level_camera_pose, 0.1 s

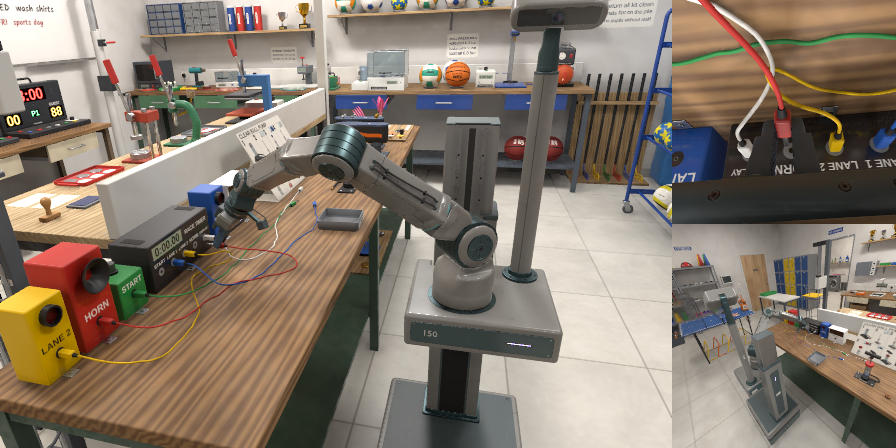R -357 552 1201, -52 83 19, -31 2 -95, 13. Base. Camera 618, -1 39 92, 100 4 0
R411638550448583519469502405013 B500500500

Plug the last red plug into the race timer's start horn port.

R408639551446583516474501404000
